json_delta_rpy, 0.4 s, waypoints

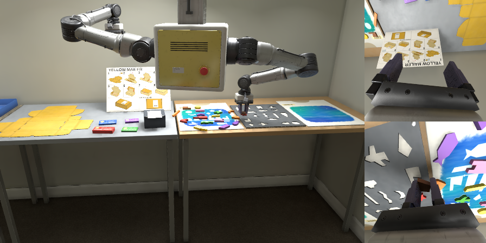R 339 -253 68, 0 0 -100, -24 97 0, 24. L 366 515 447, 0 0 -100, 0 100 0, 94. Base. Camera -1267 -189 613, 92 17 -36, 18 -98 -1

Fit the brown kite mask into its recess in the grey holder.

{"right": {"position": {"x": -45.5, "y": -34.1, "z": -3.2}, "rotation": {"roll": 0.1, "pitch": 0.0, "yaw": -18.4}, "grip": 0.19}, "left": {"position": {"x": -0.1, "y": -0.1, "z": 0.2}}, "base": {"forward": 0.1, "left": 0.0, "turn_left": 0.0}}
